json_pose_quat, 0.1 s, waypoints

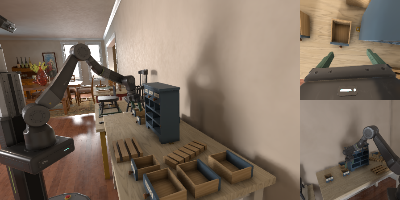R 410 534 923, 16 16 -97, 80 -60 3, 106. Base. Camera 975 -555 1252, -38 90 -21, 93 38 -4
{"arm": {"position": [0.410, 0.534, 0.923], "rotation": [0.038, -0.888, -0.444, -0.109], "gripper": 0.106}, "base": [0.000, 0.000, 0.000]}

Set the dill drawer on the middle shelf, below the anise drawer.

{"arm": {"position": [0.394, 0.587, 0.880], "rotation": [0.040, -0.930, -0.348, -0.112]}}
